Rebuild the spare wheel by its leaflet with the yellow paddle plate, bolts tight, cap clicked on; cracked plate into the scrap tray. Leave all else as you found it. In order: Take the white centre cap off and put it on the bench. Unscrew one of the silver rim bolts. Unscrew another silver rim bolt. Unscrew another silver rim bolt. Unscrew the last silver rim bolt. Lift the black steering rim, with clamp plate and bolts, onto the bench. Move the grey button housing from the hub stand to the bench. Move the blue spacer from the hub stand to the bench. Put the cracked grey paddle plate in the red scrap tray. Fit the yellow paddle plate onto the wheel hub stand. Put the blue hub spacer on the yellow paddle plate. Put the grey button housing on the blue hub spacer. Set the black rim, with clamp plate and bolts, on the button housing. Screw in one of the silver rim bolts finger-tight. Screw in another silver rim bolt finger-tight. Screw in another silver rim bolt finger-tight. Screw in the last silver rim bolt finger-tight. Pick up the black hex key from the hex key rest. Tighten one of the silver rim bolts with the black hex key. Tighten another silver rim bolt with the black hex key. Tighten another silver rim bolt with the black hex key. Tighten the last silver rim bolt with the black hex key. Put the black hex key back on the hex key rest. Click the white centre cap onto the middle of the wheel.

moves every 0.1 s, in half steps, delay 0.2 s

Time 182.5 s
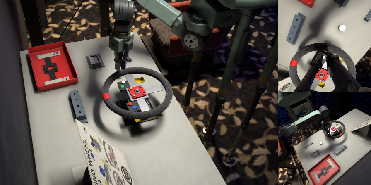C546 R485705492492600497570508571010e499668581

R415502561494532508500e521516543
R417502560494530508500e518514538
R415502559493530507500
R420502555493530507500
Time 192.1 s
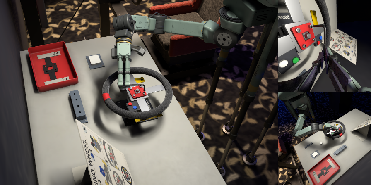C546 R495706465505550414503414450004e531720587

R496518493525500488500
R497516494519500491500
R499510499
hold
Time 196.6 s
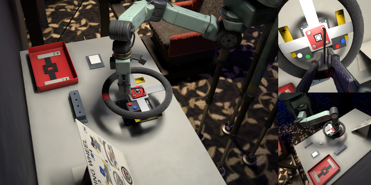C546 R496712463505600494505494400013e524674547

R500500500
R500500500500500500500
hold
hold
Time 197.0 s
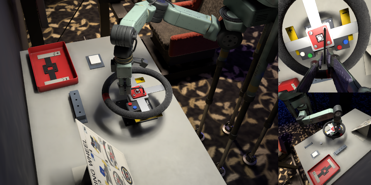C546 R497712463504600500505500400005e524673545

hold
hold
hold
hold
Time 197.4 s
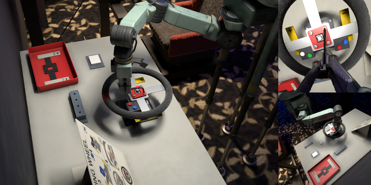C546 R497712463504600500506500400004e524673545

hold
R500502500
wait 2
R503496500500500511500
R506490500499500520500
R507488499499500523500
R506492500499500517500
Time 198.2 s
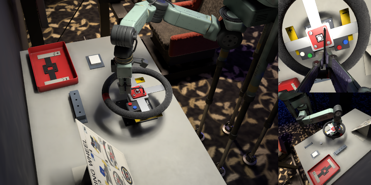C546 R497712463499600500506500400004e525672547

R504496499500500508500
hold
hold
R501500510500518500500
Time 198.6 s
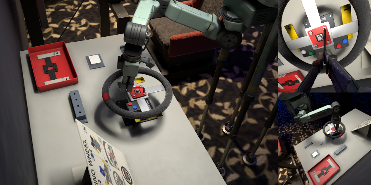C546 R498710463488599499505500400003e526669549

R502500523500540500500
R507502537500562500500
R514502544501578499500
R522502545501584499500
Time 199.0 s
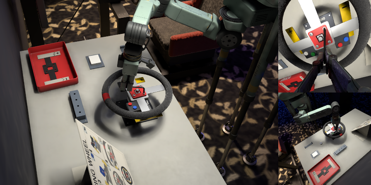C546 R498710466488599501486500401004e527667552

R529502541501586499500
R537502537501588499500
R543502532500588497500
R547502525500590497500e505496517
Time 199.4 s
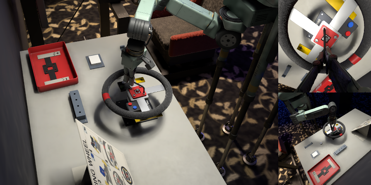C546 R502710476491599508430499428004e530662559

R550500516502588496500e502500511
R553502508499588496500e502498509
R554502500499588496500e500504506
R554502491499590496500e496508501
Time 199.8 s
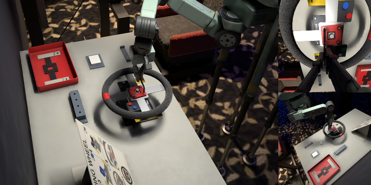C546 R512710481497599512401499485004e531660562

R552502482497590497500e493512495
R549502474497590497500e493510493
R545502467497592497500e493510490
R541504459496592498500e494508484
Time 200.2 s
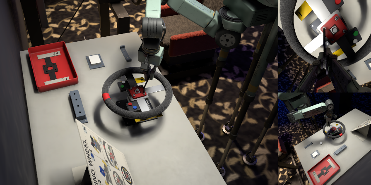C546 R523710479505599511412499547004e531662561

R533502453496590498500e492512483
R523502457496576498500e492512483
R514504462497560500500e488520484
R508504476497536500500e489518491
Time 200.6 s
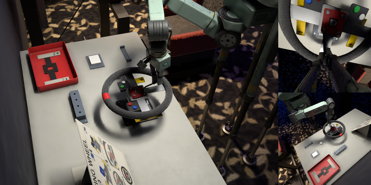C546 R529709473510599507451499587004e530663558

hold
R503504492496508501500
hold
hold
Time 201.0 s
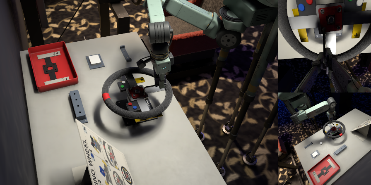C546 R531709469512599504474499597004e528665555

R503504489497510500500
R504504483497518500500
R504504483497522500500
R504502483497522500500
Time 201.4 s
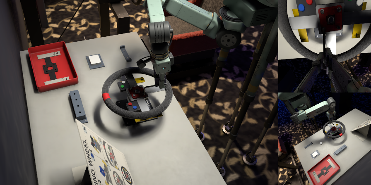C546 R531709469512599503477499597004e528665555

R504504480499524501500
R504504480499524501500
R502504482496522501500
R501504480496524501500e496508496
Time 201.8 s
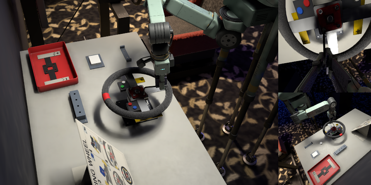C546 R532709467512599503489499599004e529664554

R501502480497524500500e493516493
R502504479499524501500e495512491
R500504479499524501500e496508493
R500504479496524501500
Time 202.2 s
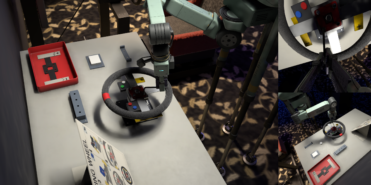C546 R532709465512599501501499600004e528666552

R499504482496522501500
R498504480499522501500
R499504482499520501500
R499504484
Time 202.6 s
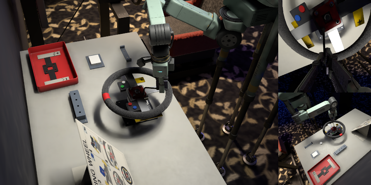C546 R532709463512599499513499599004e528665551

R499504487496510501500
hold
hold
R499504487499510501500
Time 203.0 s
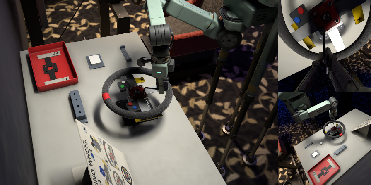C546 R532709462512599499518499598004e528665551

R498504483499518501500
R498504480497522503500
R495504480496524501500e496508496
R495504480496524501500e493514493
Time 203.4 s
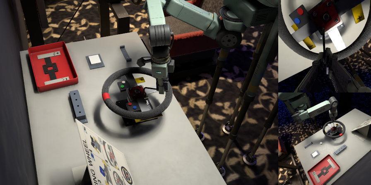C546 R531709461512599499523499597004e528664551

R494504479499524501500e493514490
R494504479499524501500e496510490
R494504479497524503500
R492504480496526501500
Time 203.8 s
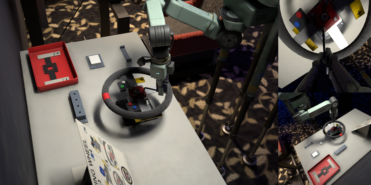C546 R531709459512599497534498594004e527667549

R492504480496526501500
R491504476497526503500
R500502497500498500500
hold
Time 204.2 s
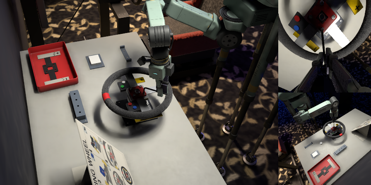C546 R531709458511599496545498589007e527666548

hold
R499502496
hold
hold
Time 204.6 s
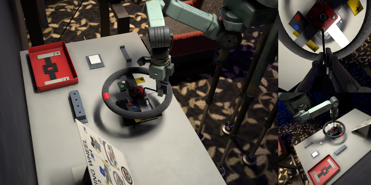C546 R531709458512599497540498591005e527667549

R501504504497484500500
R505504512496464501500
R507506513497472503500
hold
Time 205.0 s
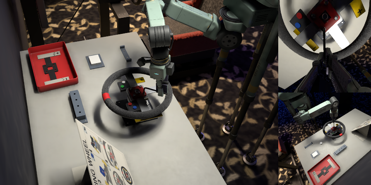C546 R531710460511599497528500596004e527668550

R500502500500498497500
hold
hold
R500500497
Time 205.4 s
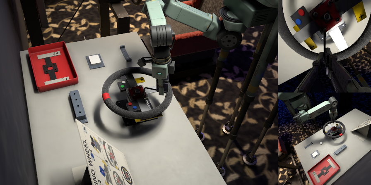C546 R531710460511599497523501597003e526668551

R500498497
R500486503499494499500
R501476510500484500500
R499478520500470500500
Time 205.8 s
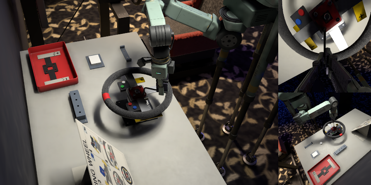C546 R531709460512599497522501598003e526668551

R496488528501454499500
R487496545501430499500
R479498557501410499500e497512527
R468500562501398499500e507492534
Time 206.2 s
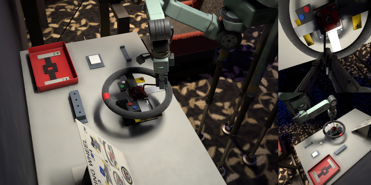C546 R530705467512599501487501599003e526670553

R458498558501398499500e507490529
R448498547503398500500e509488524
R442500540501398501500e505496517
R435500533501394501500e507492513
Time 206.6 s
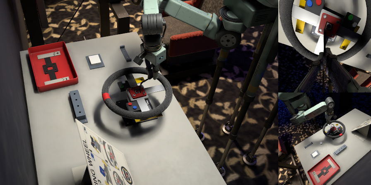C546 R521705479509599510422500562003e527669559

R430500521500396500500e504496510
R427502510499396501500e504488502
R429502497499396501500e500496494
R433498486500396503500
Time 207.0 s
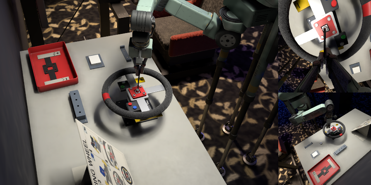C546 R506706484499599513401501488003e528668561

R437500476500394503500
R446500465500396503500
R452502457499396501500
R463502450499396501500
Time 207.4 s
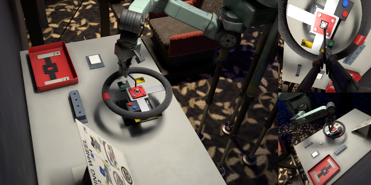C546 R494705481491599509431500428003e527670558

R473500446499396501500
R485500448499406501500
R496502457499420501500
R500510473499446501500
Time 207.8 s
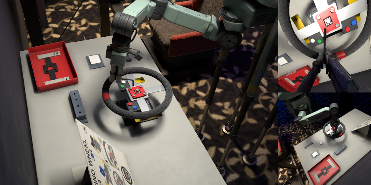C546 R486705469487599499509500400003e524674550

R502514485499470501500
R502510493500486500500
hold
hold
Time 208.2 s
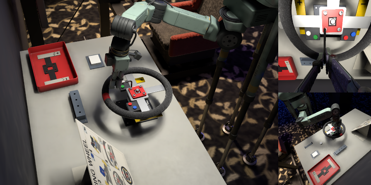C546 R487708465487599495537500407003e523677548

hold
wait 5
R499508493517496498500
R498514486530492497500e509476430
R501512486524494500500e511474447
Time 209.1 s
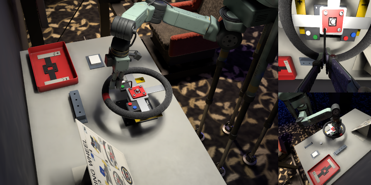C546 R486708464488599499538503407003e524676545

R500506497e508482485
R499502501
R499502499
R500502500493500501500
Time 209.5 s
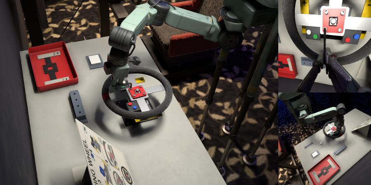C546 R486710462489599509540513409003e525672538

R500498503486500502500
R500494508480502502500
R501496507482500501500
R501498504490500501500
